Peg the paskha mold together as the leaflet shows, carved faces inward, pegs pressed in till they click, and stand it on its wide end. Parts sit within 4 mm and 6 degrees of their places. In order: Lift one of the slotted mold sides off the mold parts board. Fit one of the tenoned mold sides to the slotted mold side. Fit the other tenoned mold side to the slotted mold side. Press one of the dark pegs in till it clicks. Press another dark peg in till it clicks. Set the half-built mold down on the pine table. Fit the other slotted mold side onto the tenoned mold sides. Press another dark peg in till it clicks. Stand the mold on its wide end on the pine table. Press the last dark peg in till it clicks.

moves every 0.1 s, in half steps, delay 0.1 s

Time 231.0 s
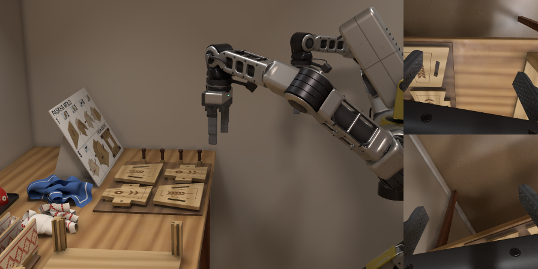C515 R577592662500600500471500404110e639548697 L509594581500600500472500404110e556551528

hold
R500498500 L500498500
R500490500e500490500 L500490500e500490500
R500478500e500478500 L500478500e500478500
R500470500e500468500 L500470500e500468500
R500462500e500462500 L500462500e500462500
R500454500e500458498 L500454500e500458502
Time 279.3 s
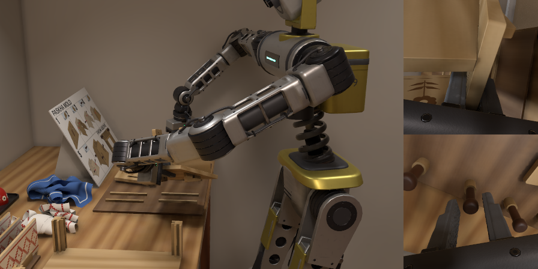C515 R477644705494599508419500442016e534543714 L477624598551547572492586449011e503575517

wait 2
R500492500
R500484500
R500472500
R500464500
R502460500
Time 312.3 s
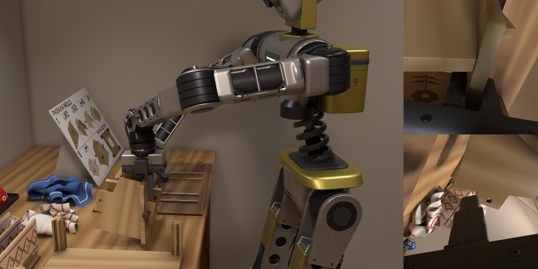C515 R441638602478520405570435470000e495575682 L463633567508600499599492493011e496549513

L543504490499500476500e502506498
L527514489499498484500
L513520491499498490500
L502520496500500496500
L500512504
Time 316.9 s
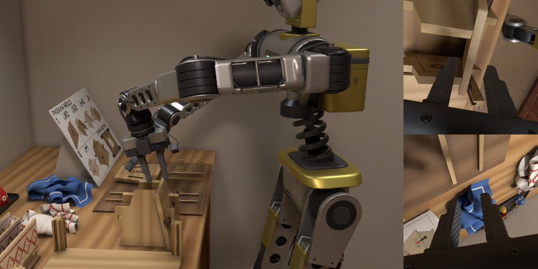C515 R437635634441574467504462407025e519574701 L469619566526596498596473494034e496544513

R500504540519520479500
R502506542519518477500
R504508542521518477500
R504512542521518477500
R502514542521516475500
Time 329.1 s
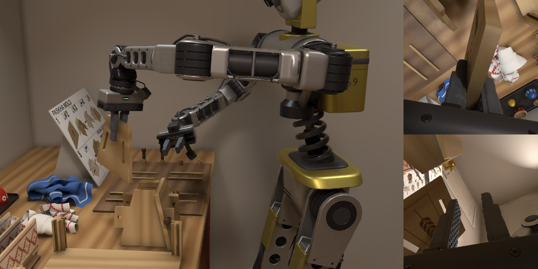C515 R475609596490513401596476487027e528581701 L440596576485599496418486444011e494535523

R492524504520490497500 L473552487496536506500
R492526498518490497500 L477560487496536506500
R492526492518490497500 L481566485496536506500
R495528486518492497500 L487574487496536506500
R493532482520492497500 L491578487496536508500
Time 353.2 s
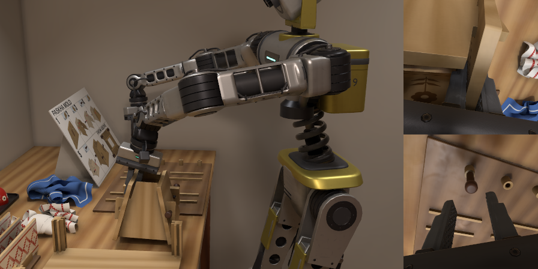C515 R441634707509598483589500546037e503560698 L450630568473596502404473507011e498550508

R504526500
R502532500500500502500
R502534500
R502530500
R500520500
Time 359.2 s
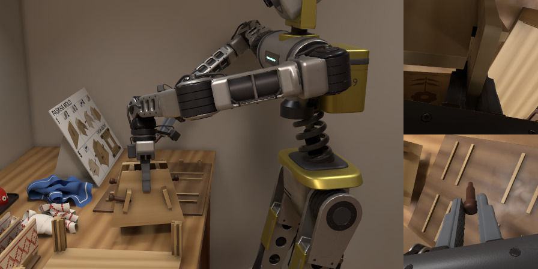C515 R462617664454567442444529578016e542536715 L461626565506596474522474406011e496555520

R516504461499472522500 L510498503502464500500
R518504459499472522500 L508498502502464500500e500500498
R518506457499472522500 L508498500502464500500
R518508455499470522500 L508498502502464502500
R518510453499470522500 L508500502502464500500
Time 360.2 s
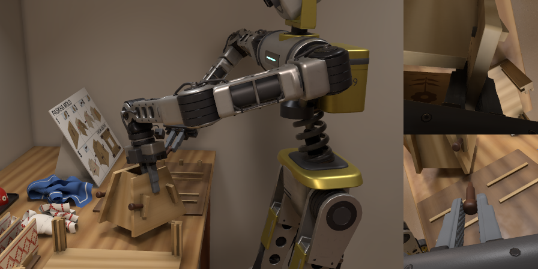C515 R471622639467550420408500538016e533544714 L466627566521596484575474439011e497558518

R519522435499472522500 L506500502500464502500e503502490
R520524431499472522500 L506502502500464502500
R518524427499472522500 L508502502502464502500
R518526425501472520500 L508502504502464500500
R518528421501474520500e460552470 L506502502500466500500
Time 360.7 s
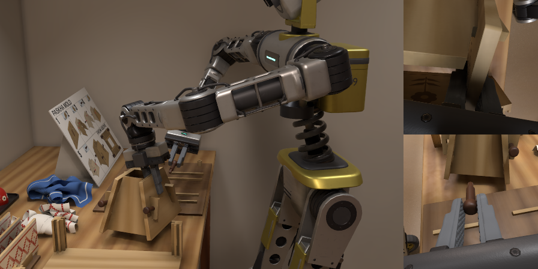C515 R476628620480543412403481513016e519551709 L468628566525597492591474468011e498560515

R516530421499474520500e468560468 L504506502500468502500
R510528426499478516500e474558469 L506510502500474502500
R501522434499486512500e478550469 L504516502500480502500
R495516446500492508500e481540471 L502522500500488502500
R492512458e485530475 L500524500
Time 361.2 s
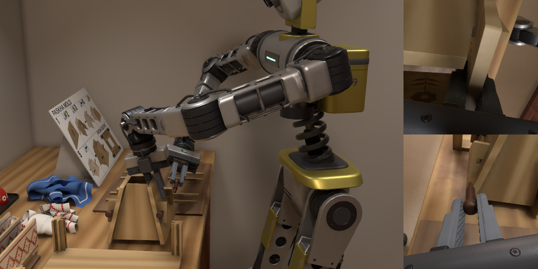C515 R478635600491541409406467495016e510565700 L469632567526596498596474492011e499563513

R491508472e491520484 L500520500
R493506482e495514490 L498512502500500502500
L500506500
L500502500
hold
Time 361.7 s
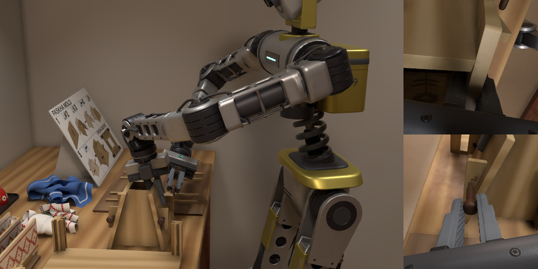C515 R477637595491541409406466494016e507571696 L469636567526597498596474493011e500565514

hold
R500500498
R498500496502500500500
R496502494
R494502492502502500500
R495502490
R495502490
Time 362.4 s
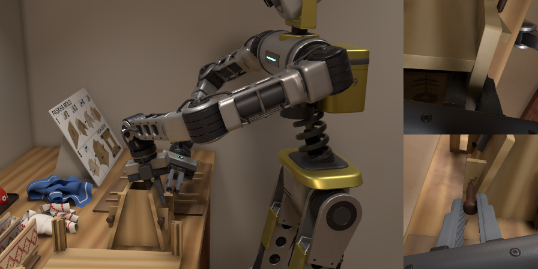C515 R476637593490542410406466494016e506571695 L469636567526597498596474493011e500565514

R497504490
R499504488
R499502488
R499504486502500500500
R499504486
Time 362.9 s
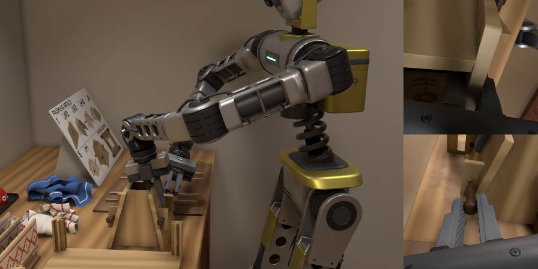C515 R475638591490542410406466495016e505572694 L469636566526597498596474493011e500565514

R501502486
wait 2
R501500490
R502500494
R502498500
R504496506
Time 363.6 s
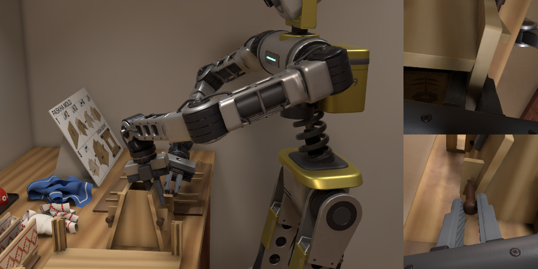C515 R475638591490543410406466494016e505572693 L469636566526597497596474493011e500565513

R505494510
R505496514
R505498512
R504498508
hold
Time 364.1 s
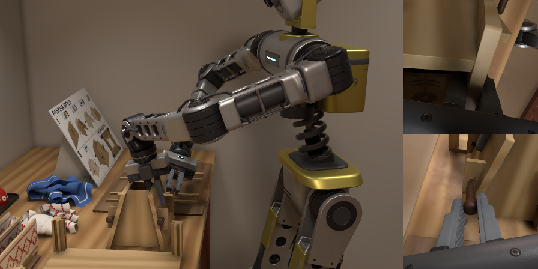C515 R476637593490543410406466494016e507571696 L469636566526597498596474493011e500565514

hold
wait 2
R498502498
R496502494500502502500
R494502492
R496502492500502500500
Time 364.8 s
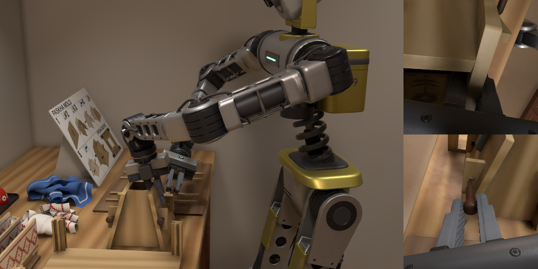C515 R476637593489542410406465495016e506571695 L469636567526597498596474493011e500565514

R496504492
R497504490
R499502488
R499502490
R501502490
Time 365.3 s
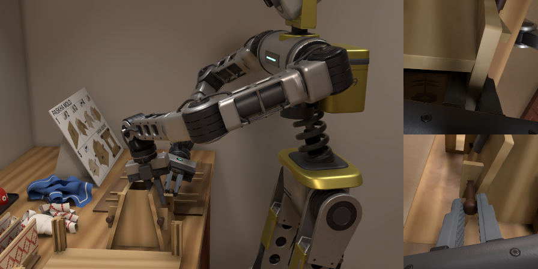C515 R475638590488543410406465496016e505573693 L469636567526597498596474493011e500565514

R501502490
R501502490
R500502494
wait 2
R500502496
R500502494
R501502490
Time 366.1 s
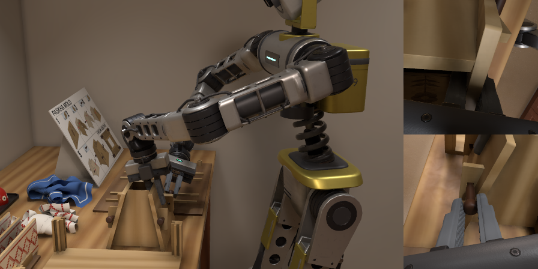C515 R475638589488543410406465496016e505573692 L469636567526597498596474493011e500565514

R499504488
hold
hold
R500502494
R500502494500500500510
R500502496500500500508
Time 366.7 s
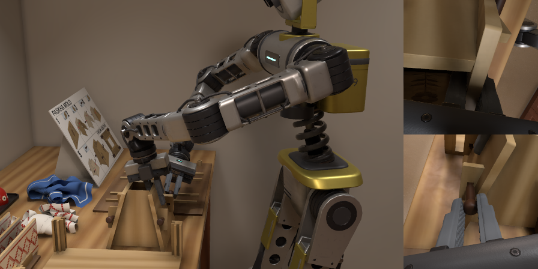C515 R475638588488543410406465496016e505574692 L469636566526597498596474493011e500565514

hold
hold
hold
R500498504498500500500
R500498508494498500500
R501498514488498501500
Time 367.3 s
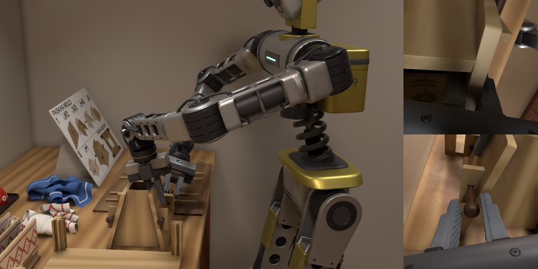C515 R475638589489541409406465496024e505575692 L469636567526597498596474493011e500565514

R501496518484496501500
R501494520484496499500
R501492520484496499500
R501496516486496501500e522514505
R501498510490498501500e520516501
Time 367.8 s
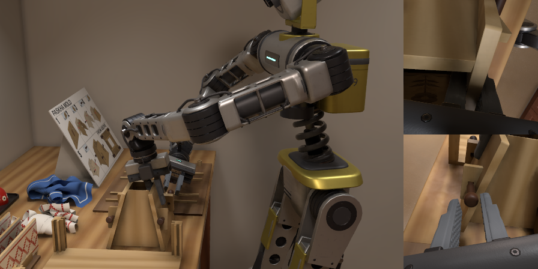C515 R475637593492529404407464497024e510577694 L469636567526597498596474493011e500565514

R502498504
hold
hold
R498500500500500500476
hold
hold
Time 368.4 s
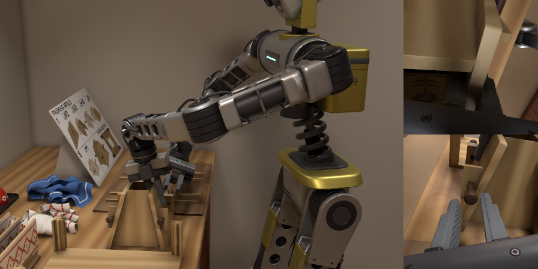C515 R475637594492525404407464498000e513579694 L469636567526597498596474493011e500565514

hold
R500500496
R500502492
R501504488
R499504486
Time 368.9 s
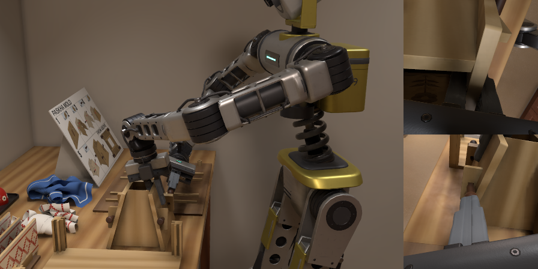C515 R475637593492525404407464498000e512579694 L469636567526597498596474493011e500565514

R499504484
R499502480
R501502476
R501502472
R501502472
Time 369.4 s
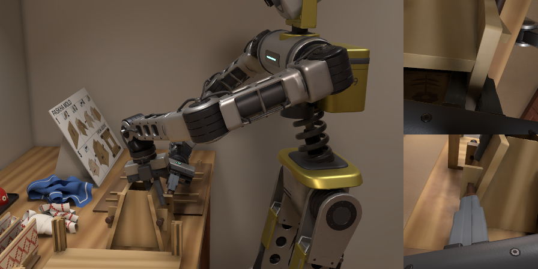C515 R475638591492526404407464498000e512581692 L469636565526597497596474493011e500565513

R501504472
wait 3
R501502480
R501502486
R500500494
R502500502
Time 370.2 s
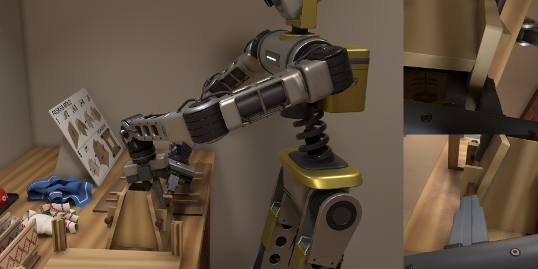C515 R475638590492525404407464498000e511581692 L469636565526597497596474493011e500565513

R502500504
R502500500
R500500492
R501502486
R501502480
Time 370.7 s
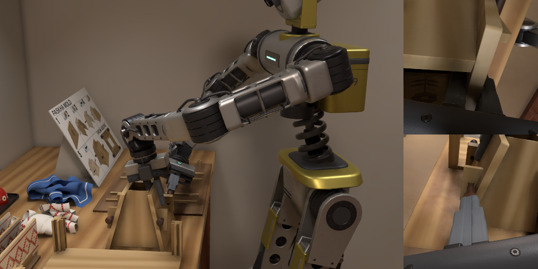C515 R475637591492526404407464498000e512581693 L469636566526597497596474493011e500565514

R499502476
R499502472
R502502470
R501502472
R501502472
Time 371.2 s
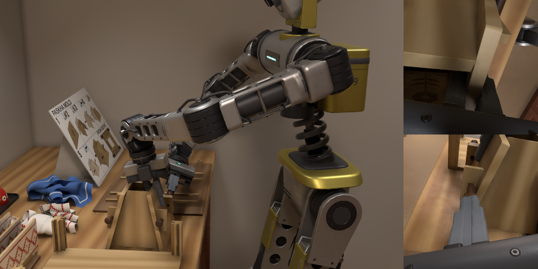C515 R475637590492526404407464498000e512581692 L469636565526597497596474493011e500565513

hold
R501504476
hold
hold
R499504478
hold
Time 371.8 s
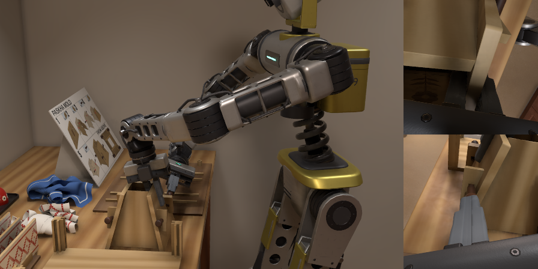C515 R475638589492525404407464498000e511582691 L469636564526597497596474493011e500565513

R499502478
hold
R499500476
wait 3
R501500488
R500500494
R502500504
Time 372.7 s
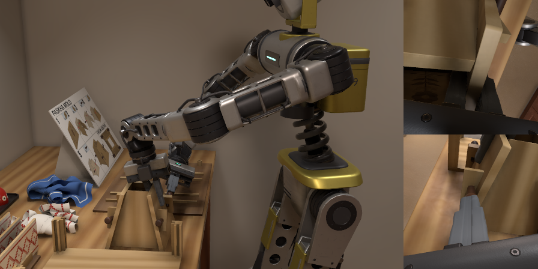C515 R475637588492526404407464498000e511582691 L469636565526597497596474493011e500565513

R501502512
R501502510
R500502508
R500502500
R500502492
